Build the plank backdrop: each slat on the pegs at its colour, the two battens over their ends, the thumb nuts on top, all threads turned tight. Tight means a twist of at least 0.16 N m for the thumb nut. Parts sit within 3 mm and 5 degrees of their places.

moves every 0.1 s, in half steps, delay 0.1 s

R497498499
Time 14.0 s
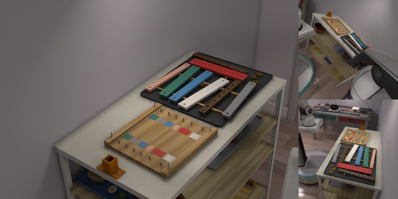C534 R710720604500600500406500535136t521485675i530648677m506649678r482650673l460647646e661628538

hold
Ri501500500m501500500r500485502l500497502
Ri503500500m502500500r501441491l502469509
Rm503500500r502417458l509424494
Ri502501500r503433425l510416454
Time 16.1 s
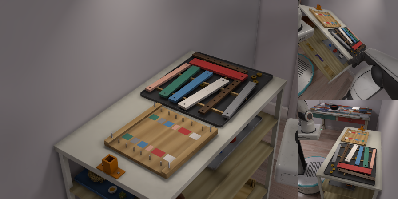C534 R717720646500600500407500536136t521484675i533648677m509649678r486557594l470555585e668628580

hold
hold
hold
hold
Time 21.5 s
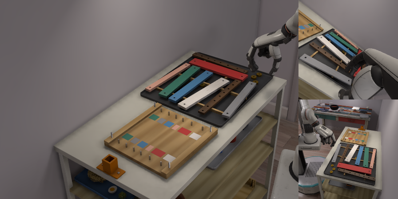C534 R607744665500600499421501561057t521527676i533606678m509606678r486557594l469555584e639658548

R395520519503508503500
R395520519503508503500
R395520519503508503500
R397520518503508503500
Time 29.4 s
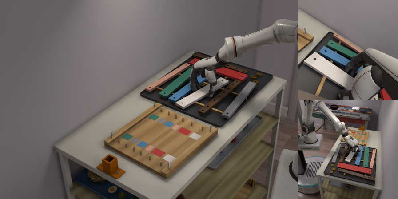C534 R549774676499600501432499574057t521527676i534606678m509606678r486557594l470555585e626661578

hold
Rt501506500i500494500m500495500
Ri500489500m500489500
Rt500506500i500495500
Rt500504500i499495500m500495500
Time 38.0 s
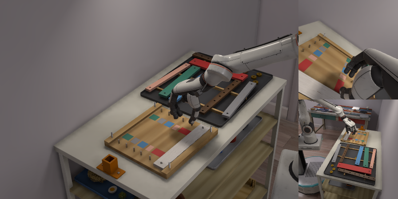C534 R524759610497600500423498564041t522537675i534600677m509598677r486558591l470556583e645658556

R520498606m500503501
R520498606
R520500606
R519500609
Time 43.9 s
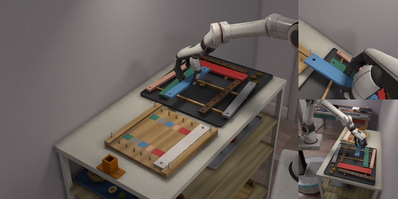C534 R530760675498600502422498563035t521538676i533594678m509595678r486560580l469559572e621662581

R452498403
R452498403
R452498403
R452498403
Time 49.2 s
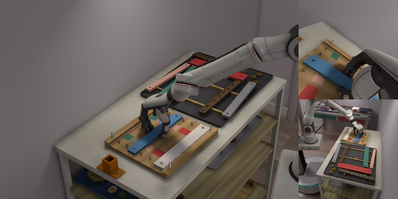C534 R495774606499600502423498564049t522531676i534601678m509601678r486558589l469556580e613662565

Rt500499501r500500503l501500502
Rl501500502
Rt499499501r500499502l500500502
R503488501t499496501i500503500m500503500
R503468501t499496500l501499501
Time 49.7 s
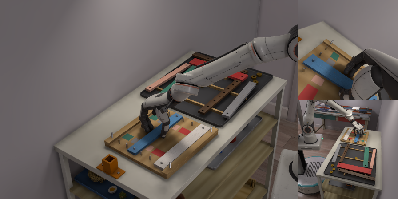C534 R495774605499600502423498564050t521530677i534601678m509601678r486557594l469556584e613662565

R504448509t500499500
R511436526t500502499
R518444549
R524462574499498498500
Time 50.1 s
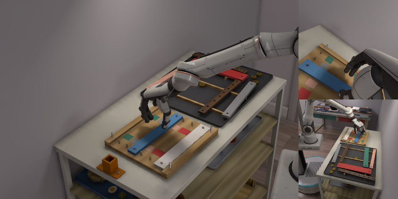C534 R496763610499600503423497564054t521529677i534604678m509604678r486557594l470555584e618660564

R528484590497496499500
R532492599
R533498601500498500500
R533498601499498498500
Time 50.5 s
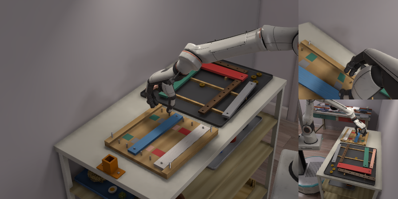C534 R502759630500600501422499563053t521529676i534604678m509604678r486557594l470555584e619660568

R533500601499498498500
R533498601500496500500
R533498601
R533498601502498499500
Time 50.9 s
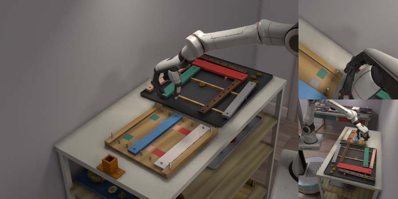C534 R509759652500600499420501561053t521529676i534604678m509604678r486557594l470555584e617662575

R532498599502498499500
R533498601502498499500
R532498599500498500500
R532498599500498500500
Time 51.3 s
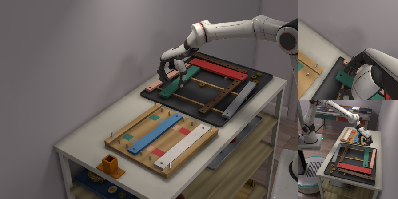C534 R516759675501600499419502559053t521529676i534604678m509604678r486557594l470555584e613666585

R530498596500498500500
R527500588500498500500
R525510576502498499500
R520522561
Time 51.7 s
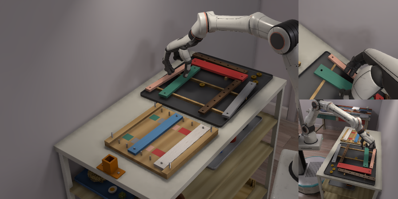C534 R522760696502600498418503557053t521529676i534604678m509604678r486557594l470555584e610672598

R514528540
R506530515
R502524499
hold
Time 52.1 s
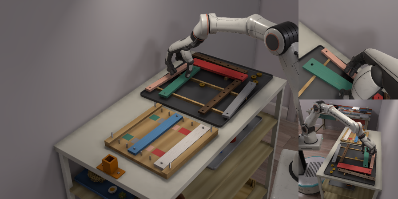C534 R524767703502600498418503557053t521529676i534604678m509604678r486557594l470555584e608677605

hold
hold
hold
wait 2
R501498497
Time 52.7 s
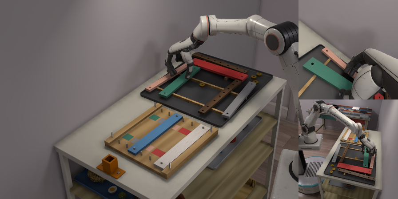C534 R524767703502600499418503557053t521529676i534604678m509604678r486557594l470555584e608677605

R500498496
hold
hold
hold
R502508499502500504500
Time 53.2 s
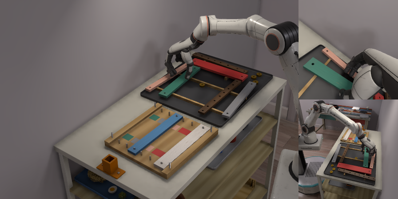C534 R524767703502600499418503557053t521529676i534604678m509604678r486557594l470555584e608677605

R504520500504500505500
R504524500504500505500
R504520498
R501520497
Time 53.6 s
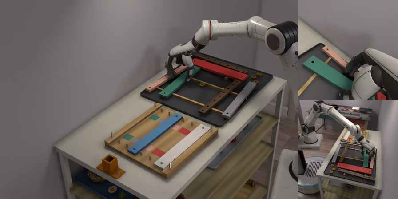C534 R524772703499600501418499557053t521529676i534604678m509604678r486557594l470555584e609676604

R501516497
R501508497
hold
hold
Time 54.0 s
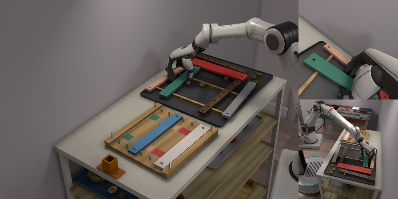C534 R524775703499600501418499557053t521529676i534604678m509604678r486557594l470555584e609677605

Rt500505500i500493500m500494500
Rt500511500i500489500m500489500
Rt501503500i499498500m499499500r500501499
Rt501506499i499498499m499499499r500501497l500500498
Rt501512497i499496498m499496498r500500496l501500496
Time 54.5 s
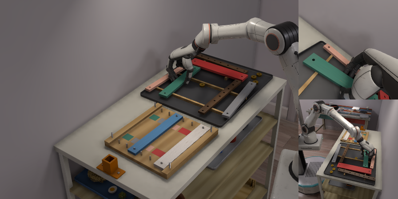C534 R524775703499600501418499557043t521534677i534598678m509599678r486557594l470555584e609677605

Rt501513497i499493498m500494498r500500496l501501496
Rt501513497i499492498m500493498r500500496l501501496
Rr500500496l501501496
Rr500501496
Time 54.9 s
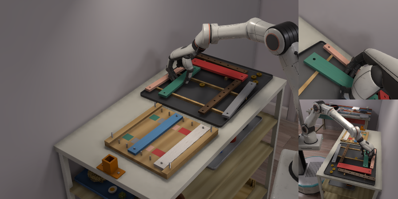C534 R524775703499600501418499557039t521537676i533597678m509597677r486557588l470556579e609677605

Rr500501496l500501497
hold
Rt500512498r500501496l500501497
R501484497
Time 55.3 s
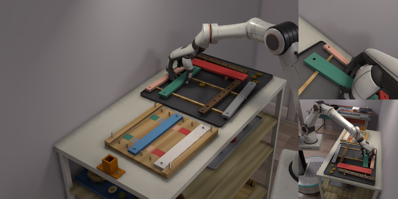C534 R524775703499600501418499557039t521537676i533597678m509597677r486558584l470558575e609677605

R501464497r499501497l500501498
R495444489
R488436470t501513497r499502498l500501499
R474444448500502500500
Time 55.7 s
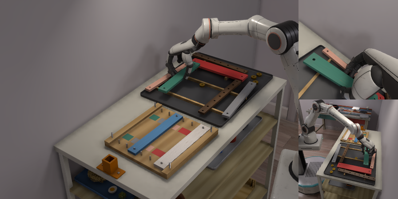C534 R524767702499600501418498557039t521536676i533597677m509597677r486559580l469559573e610675603

R463462424
R454484409500502500500
R452494403500504500500
R451496401
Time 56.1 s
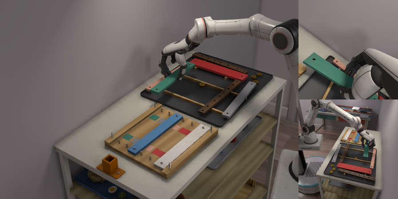C534 R515760685498600501419498559039t521536676i533597677m509597677r485560580l469559572e610670593

R452496403500502500500
R450498404500502500500
R449498402498502501500
R452498403498502501500
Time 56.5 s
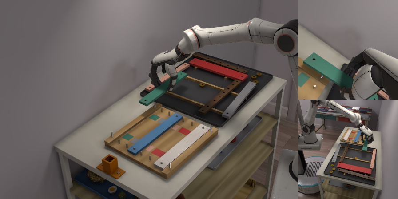C534 R503760663498600502421498561039t521536676i533597677m509597677r485560580l469559572e610666583

R453498405498502501500
R453496405498502501500
R451498401498502501500
R453498407500504500500
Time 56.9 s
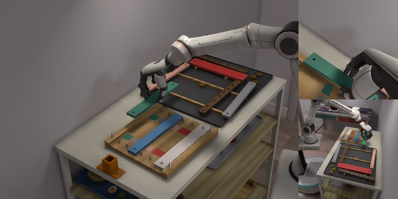C534 R492760642498600501422498562039t521536676i533597677m509597677r485560580l469559572e609665576

R457500416
R462502429498502501500t500513497i500494499r500501500
R472504447
R482510462
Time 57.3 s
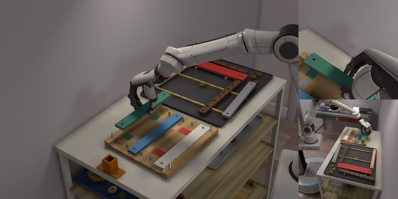C534 R483760624498600502423498564039t521537676i534597678m509597677r486560580l469559572e606665571

R488518470
R491524478
R496528491
R502522499
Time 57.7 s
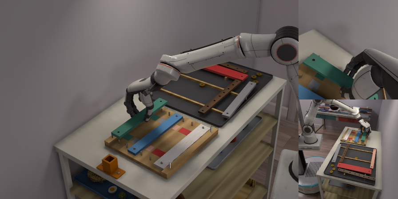C534 R480765618498600501423498564039t520537676i534597678m509597677r486561580l469559572e603666570

R503510501
hold
R502498499501502502500
hold
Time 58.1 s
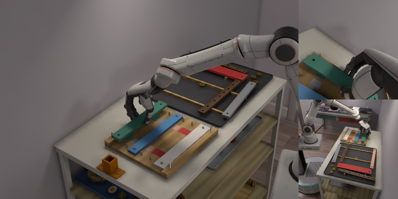C534 R480768618498600501423498564039t520537676i534597678m509597677r486561580l469559572e602666571

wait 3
R503498501
R503498503
hold
hold
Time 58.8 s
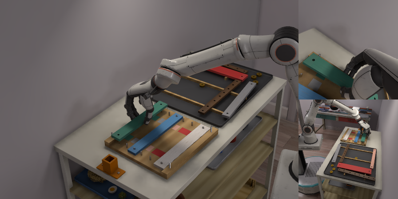C534 R480768618498600501423497564039t520537676i534597678m509597677r486561580l469559572e602666570

hold
R504502498502500499500t502513497
R503508497
R502510495502502499500
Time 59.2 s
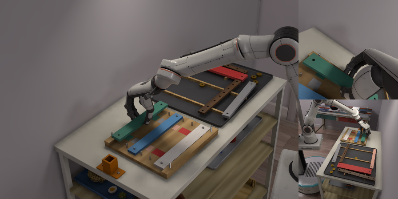C534 R480768618498600502423497564039t521537676i534597678m509597677r486561580l469559572e602666570

R503508497
R503508501
R501506502
R503502501
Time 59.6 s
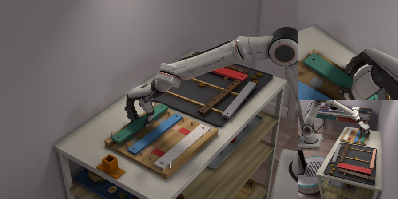C534 R480771618498600503424497565039t521537676i534597678m509597677r486561580l469559572e601667570

hold
R503498501500500500500
hold
Rt501510498i500495499m500495498
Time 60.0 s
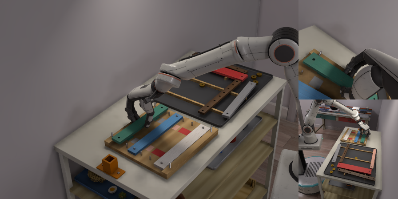C534 R480772618498600503424497565039t521537676i534597678m509597678r486561580l469559572e601667570

Rt500503500i500498500m500498500
Rt500499500i500501500m500501500
Rt500499500i500501500m500501500
Rt500499500i500502500m500502500
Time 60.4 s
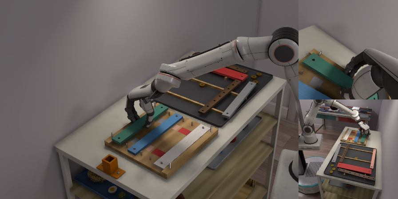C534 R480771618498600503424497565042t521535677i534598678m509598678r486561580l469559572e601667570

Rt500497500i500503500m500503500r500500501l500500501
Rt500495500i500504500m500504500r500498506l500500504
Rr500498505l501497507
Rt501498500i499502500r500496506l502495506
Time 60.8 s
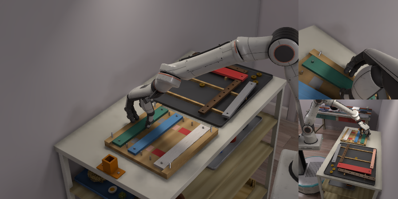C534 R480771618498600503424497565049t521531677i534602678m509602678r486559584l468559575e601667570

Rr500499507l501498506
Rr500500506l501499505
Rr500501505l501500503
Rr500500503l500500502
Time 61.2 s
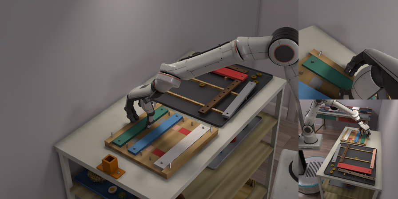C534 R480771618498600503424497565051t521530677i533603678m509603678r486557591l470555583e601667570

Rl500500501
hold
R502494499t500503500i500497500m500498500
R502476499t500502500i500499500m500499500
R505456502t500507499i500497499m500497499r500500498l501501498
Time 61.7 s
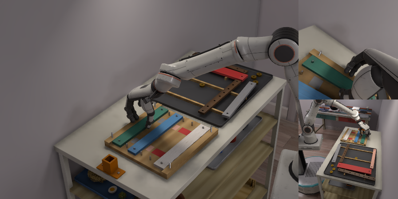C534 R480771618499600503424497565050t521531677i533602678m509602678r486557594l470555585e601667570

R525448509t499500500i501500500m500500501r500499500l501500500
R549452519t500504499i500498500m500498500r500500499l500500499
R574466528500498500500t500499500i500500501r500500501l500500501
R590484535499494498500t500502500i500499500
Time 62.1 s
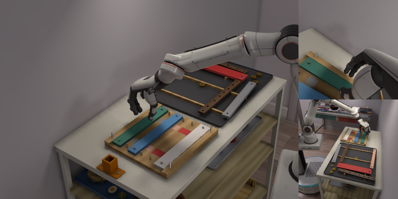C534 R485761620498600503424497565045t521534676i534600678m509601678r486557593l470555584e608664569

R598496538497494499500t501507499i500497499m500496499r500501497l500501498
R598498540498496501500t500501500i500498500m500499500r500500501l501500500
R601500541499496498500t500497501i500500501r500500501l500500501
R599500537499496498500
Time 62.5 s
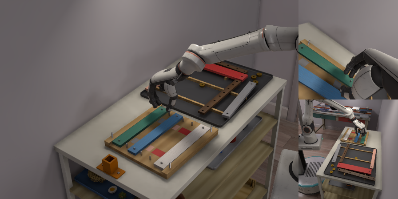C534 R506759628497600502422497562037t522539675i534598677m509597677r486558592l470556583e623659566

R599500537499496498500
R598498538
R598498540499496498500
R598500540
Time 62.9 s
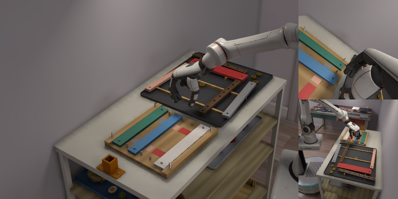C534 R527759637497600502420497560042t522535677i534599679m509598677r486557594l469556585e635658561

R598500540499496498500
R600500539
R598500540501496497500
R598500540500496496500
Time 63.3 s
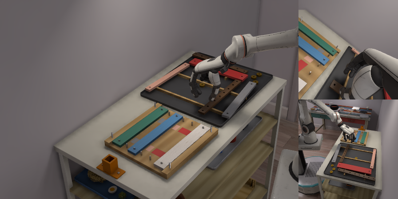C534 R549759646497600502418496558042t522535677i534599679m509598677r486557594l469556585e642658555

R598500540498496496500
R596502539499496498500
R590504537498494496500
R583508533498494496500
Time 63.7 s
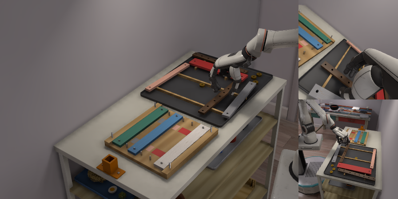C534 R571759655496600502417496555042t522535677i534599679m509598677r486557594l469556585e642658551

R568518529
R550528521
R526534511
R510534503
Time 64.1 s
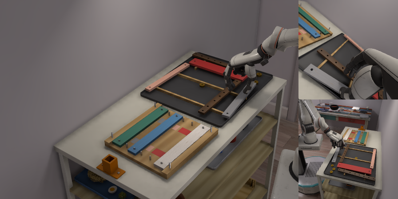C534 R586763661497600501415497553042t522535677i534599679m509598677r486557594l469556585e640658554

R502520499
hold
hold
hold
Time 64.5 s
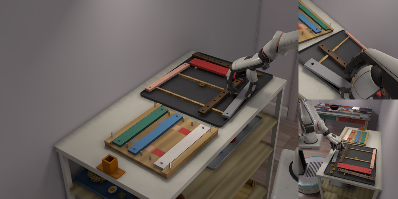C534 R588767661498600501415498553042t522535677i534599679m509598677r486557594l469556585e639658557

hold
R498500501
hold
R497500499
hold
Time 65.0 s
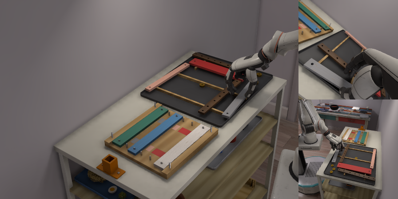C534 R587768661498600501415498553042t522535677i534599679m509598677r486557594l469556585e639658557

hold
hold
R502510499
R504520500502502499500
R502522499
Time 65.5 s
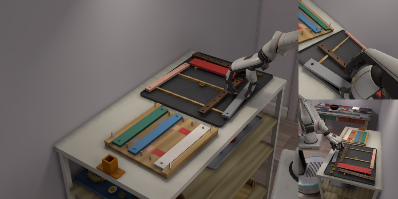C534 R587768661498600501415498553042t522535677i534599679m509598677r486557594l469556585e639658557

R502520499
R500518500
R500516500
hold
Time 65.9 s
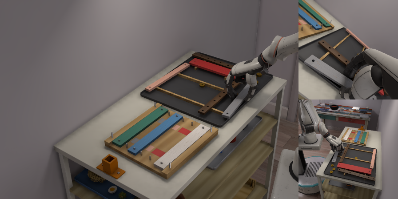C534 R588773661498600501416498554042t522535677i534599679m509598677r486557594l469556585e639658559

hold
hold
Rt500506500i500493500m500495501
Rt500511500m500490501
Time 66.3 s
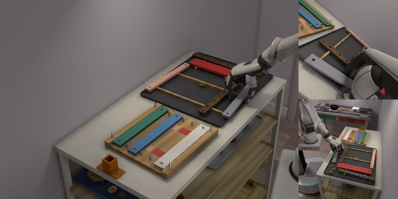C534 R588774661498600502416498554042t522535677i534599679m509598677r486557594l469556585e638658560

Rt500505500i500493499m500495500
Ri500497499
Rt500506498i499495499m500497498r500500499l501500499
Rt501513497i499494499m500494498r500500496l501500496
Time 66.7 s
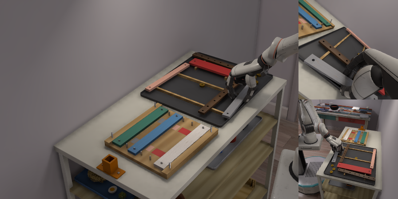C534 R588774661498600502416498554032t521539677i534592678m509593678r486557594l469556585e638658560

Rt501516495i499492498m500493497
Rt501515496r500500496l501501496
Rt501516496i499491497m499492497r500500496l501501496
Ri499492498r500500496
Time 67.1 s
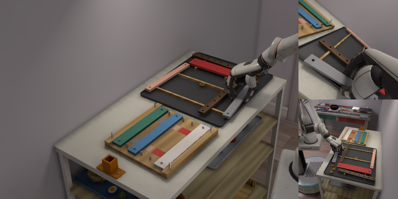C534 R588774661498600502416498554029t521541676i534591678m509592678r486557589l470556580e638658560

Rr500501496l500501497
Rr500501496l500501497
hold
Rt502516496r499501496l500501497
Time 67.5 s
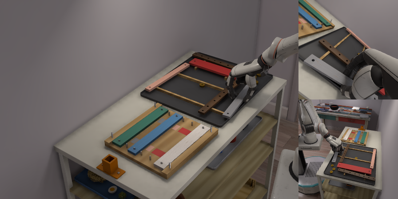C534 R588774661498600502416498554029t521541676i534591678m509592678r486558584l470558576e638658560

R500488500
R502468499
R493450494m500493498r500502499l500501499
R475440486
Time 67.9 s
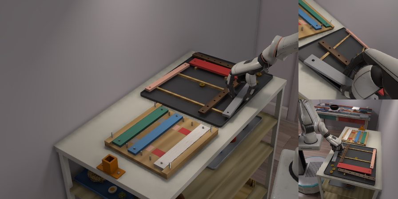C534 R588771661498600502416498554029t521541676i534591678m509592678r486559580l469559573e639658558

R453446476
R433464467499502498500
R419484460498504501500
R410494455499504503500
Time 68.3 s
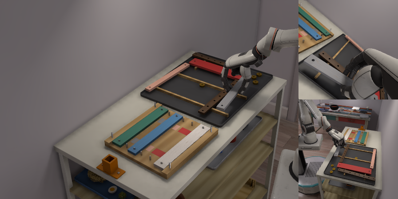C534 R578761657499600502416498554029t521541676i534591678m509592678r486560580l469560572e641658551

R408498453501504502500
R408498453
R408500453499504503500
R408500453499504503500
